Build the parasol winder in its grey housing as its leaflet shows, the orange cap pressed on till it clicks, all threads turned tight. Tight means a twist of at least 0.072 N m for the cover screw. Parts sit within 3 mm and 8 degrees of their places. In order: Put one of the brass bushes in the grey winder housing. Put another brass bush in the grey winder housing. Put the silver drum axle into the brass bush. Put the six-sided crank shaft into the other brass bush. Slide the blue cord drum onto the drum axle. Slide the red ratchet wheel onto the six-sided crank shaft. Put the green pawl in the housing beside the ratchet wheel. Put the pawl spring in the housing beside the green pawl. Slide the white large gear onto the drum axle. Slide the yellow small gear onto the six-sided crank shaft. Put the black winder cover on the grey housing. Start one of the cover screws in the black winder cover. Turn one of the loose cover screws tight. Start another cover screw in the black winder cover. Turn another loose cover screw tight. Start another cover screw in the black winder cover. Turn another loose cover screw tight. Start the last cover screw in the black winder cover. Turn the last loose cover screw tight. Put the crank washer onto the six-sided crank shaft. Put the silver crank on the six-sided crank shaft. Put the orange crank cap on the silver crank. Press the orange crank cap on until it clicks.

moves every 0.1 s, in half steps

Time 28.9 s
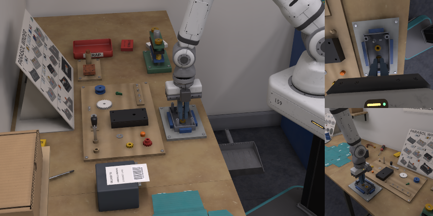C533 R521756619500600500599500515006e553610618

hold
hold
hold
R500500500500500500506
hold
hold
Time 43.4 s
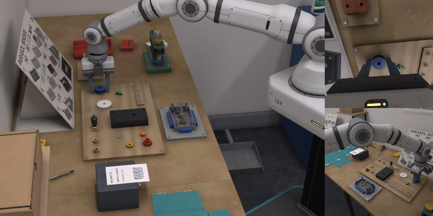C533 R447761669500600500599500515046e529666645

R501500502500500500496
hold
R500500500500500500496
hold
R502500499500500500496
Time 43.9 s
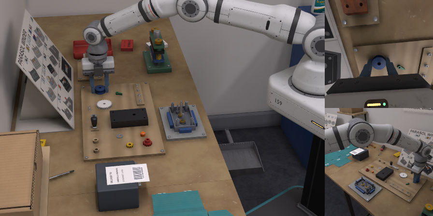C533 R448762669500600500599500515036e529666645

hold
R500500500500500500496
hold
hold
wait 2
R502482499
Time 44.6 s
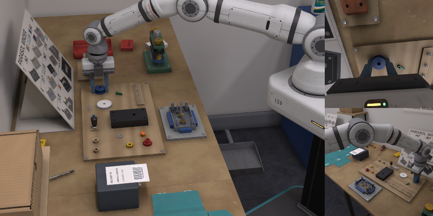C533 R448762669500600500599500515036e529666645

R504462499
R515436490
R532426479
R550428464
R568442454
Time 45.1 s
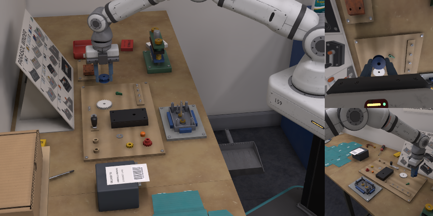C533 R454746665499600500599501515036e534646642

R579456448
R582468443
R586478440
R587482442
R587486442
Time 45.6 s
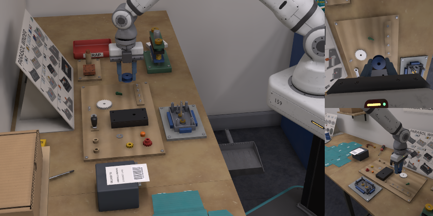C533 R476738650499600500599501515036e547620634

R588488441499498498500
R588492441
R586494440
R586496440
R587498442
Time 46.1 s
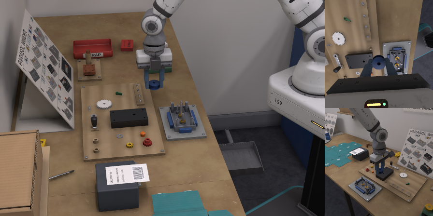C533 R500736634499600500599501515036e559606625

R587504442
R585514443
R572528452
R555542463
R529548479
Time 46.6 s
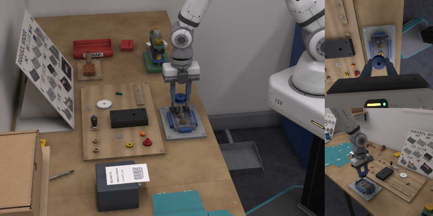C533 R520742620500600500599500515036e564601619

R509544492
R500532500
R500522503
R500514500
R500508500
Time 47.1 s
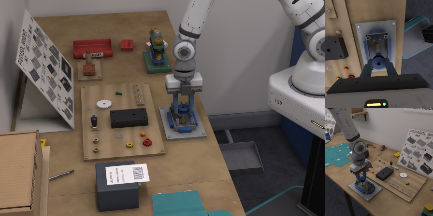C533 R521750619500600500599500515036e558606618

hold
hold
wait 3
R500502500
hold
R500506500
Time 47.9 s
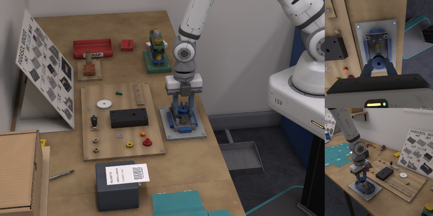C533 R521751619500600500599500515036e557607618

R502512499
R502520499
R500526500
R500524500
R500520500
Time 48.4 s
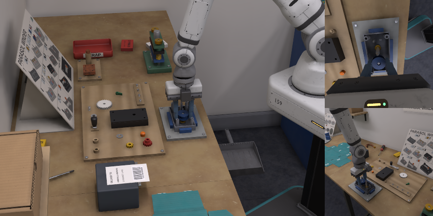C533 R521756619500600500599500515036e553610618

R500514500
R501508502
hold
R500500500
hold
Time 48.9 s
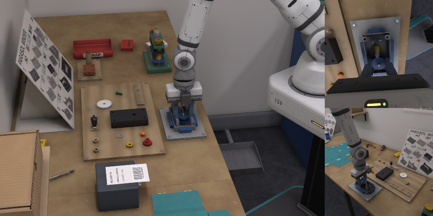C533 R522758619500600500599500515036e552612619

hold
hold
R500500500500500500510
R500500500500500500505
hold
hold
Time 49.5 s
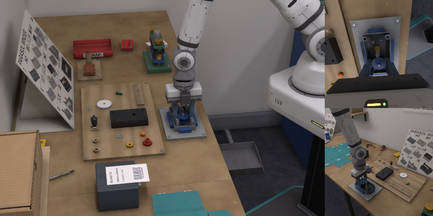C533 R521758619500600500599500515041e552612618

R500492500
R500476500
R500462500
R503452500
R500448500500502500487
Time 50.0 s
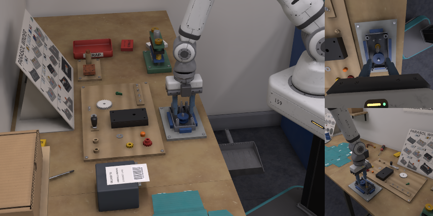C533 R522750619500600500599500515041e557607618

R499446498
R485450484500504500500
R461456462500508500500
R440470443502512499500
R431486432502516499500
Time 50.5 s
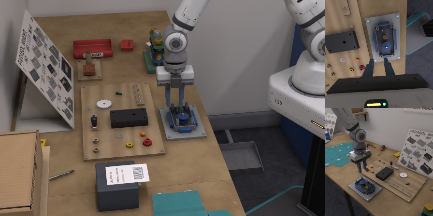C533 R512739610500600500600500508028e563602614

R428504427500518500500
R428518427498518501500
R434530435498516501500
R446540446500514500500
R463544461500510500500
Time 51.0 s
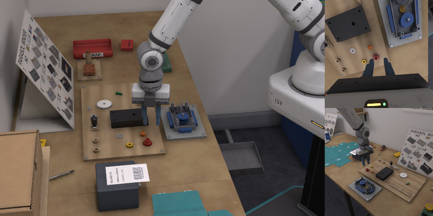C533 R495746593501600500600499493028e552612604

R478542477498508501500
R488534489
R495524497500502500500
R499516498
R500510500
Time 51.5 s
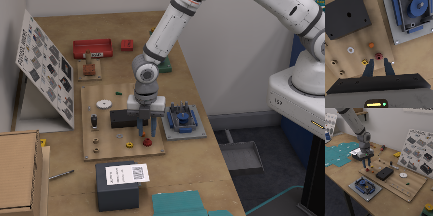C533 R493753590501600500599500490028e547619601

R501506502
hold
hold
R500498500
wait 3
R500512500500502500500
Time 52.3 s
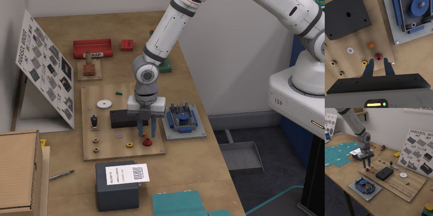C533 R493754590500600500599500490028e546620601

R500524500
R500526500
R500520500
R500512500
R500508500
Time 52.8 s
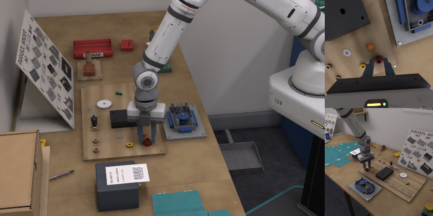C533 R493759590500600500599500489028e544623600

hold
hold
R501500502500500500496
hold
hold
R500500500500500500496
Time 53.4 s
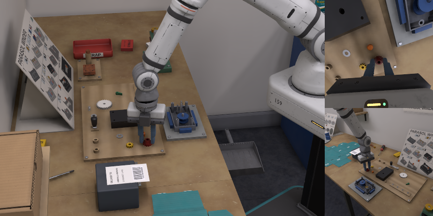C533 R493760591500600500599500489021e543624601

hold
R500500500500500500496
hold
R500498500500500500496
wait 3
R500500500500500500496
hold
hold
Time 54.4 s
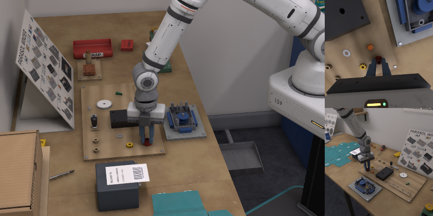C533 R493759591500600500599500489015e543624600

R501484502
R503464503500498500500
R510440512498494501500
R519424526500490500500
R531424544500488500500
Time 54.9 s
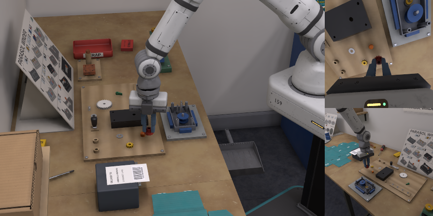C533 R495748593500600500600500493015e550615603

R543436558500486500500
R553452571500486500500
R556466578502486499500
R557478580502484499500
R557486580500484500500
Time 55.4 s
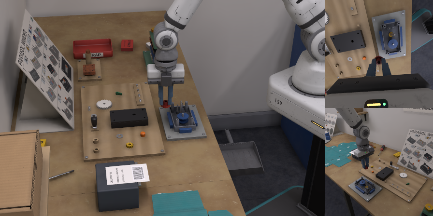C533 R509736612500600500600500507015e563602614

R555498574500488500500
R546508563502490499500
R532518546502492499500
R521524532
R511522517500498500500
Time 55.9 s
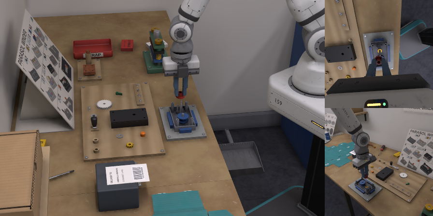C533 R520739627500600500599500515015e566600622

R505518506
R501512502
R500508500
hold
hold
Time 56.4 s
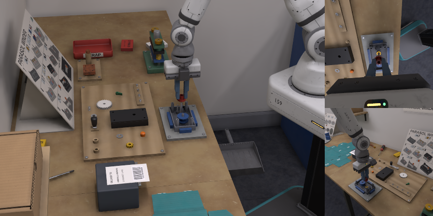C533 R520742628500600500599500516015e564601623

hold
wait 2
R500504500
R500510500
R500512500
R500510500
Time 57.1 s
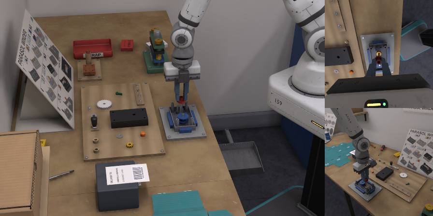C533 R520744628500600500599500516015e563602623

R500510500
R500514500
R500524500
R500530500
R500534500
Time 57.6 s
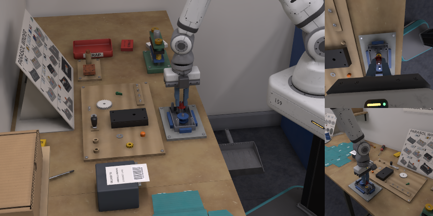C533 R520750628500600500599500516015e559606624

R500534500
R502528499
R500520500
R500514500
R500508500
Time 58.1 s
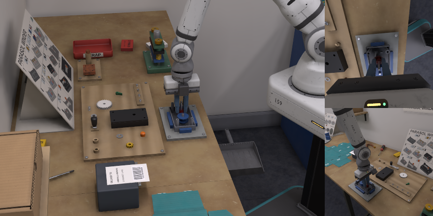C533 R520756628500600500599500516015e554611624

hold
hold
R501500502
hold
R500500500
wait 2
R500500500500500500510
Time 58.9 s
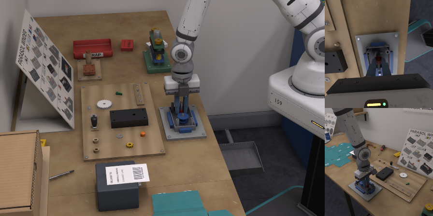C533 R520756628500600500599500516015e553611624

R500500500500500500506
hold
hold
R500496500
R500484500
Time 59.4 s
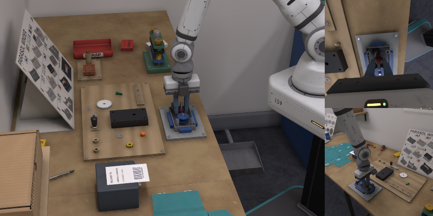C533 R520756628500600500599500516021e553611624

R500468500
R501454502
R498448501
R489444506500512500500
R476444515500528500500
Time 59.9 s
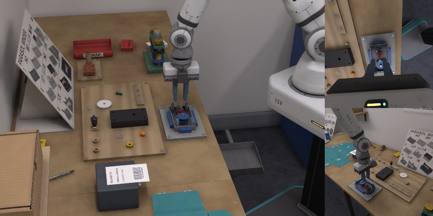C533 R518743629499600500600501509021e562603624

R450456533500548500500
R427472550499566498500
R413486558499580498500
R412496559502588499500
R412502559503594500500
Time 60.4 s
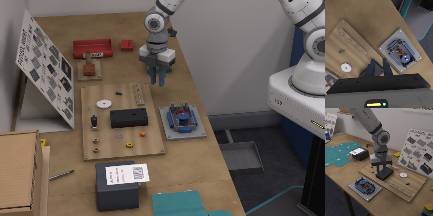C533 R498737643500600500583500444021e558607630

R410506558501598502500
R410510558501598502500
R413514558501598502500
R413522558501594502500
R416530556500590500500
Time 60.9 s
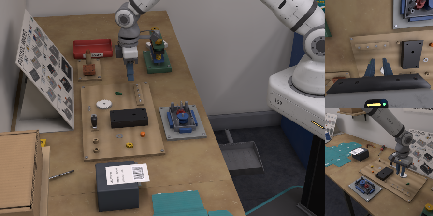C533 R474741659500600500508500400021e546623638

R427542547500578500500
R444548538501564502500
R463548525501546502500
R482544512501532502500
R493534504501520502500
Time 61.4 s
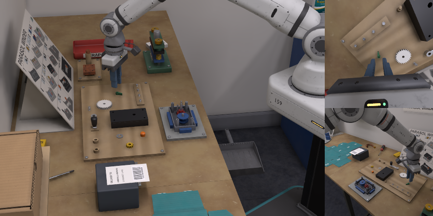C533 R463753666500600500461500408021e536641643

R498522501501510502500
R500512500500504500500
R500508500
R500504500
hold
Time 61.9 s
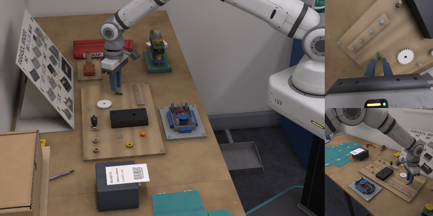C533 R463756666500600500458500409021e535644644

hold
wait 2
R500510500
R500520500
R500520500500502500500
R500514500
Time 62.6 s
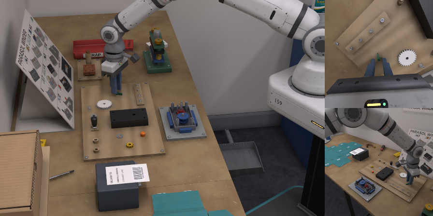C533 R463759666500600500458500409021e535646644

R500510500
R500508500
hold
hold
R500498500500500500496
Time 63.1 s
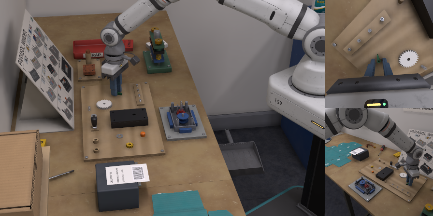C533 R463761666500600500457500410021e534647644

hold
hold
R500500500500500500496
hold
R500500500500500500496
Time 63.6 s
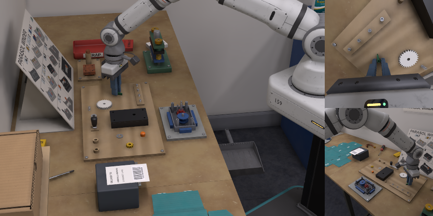C533 R463761666500600500457500410011e534647644

hold
R500500500500500500497
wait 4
R502482499
R503464497
R514440491
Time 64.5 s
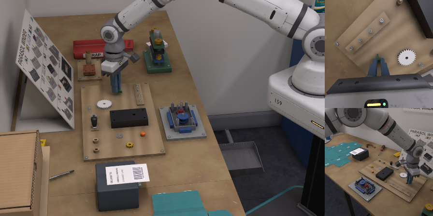C533 R463757666500600500457500410010e535644644

R530428483
R548430471500498500500
R566442461
R578456454
R584466452
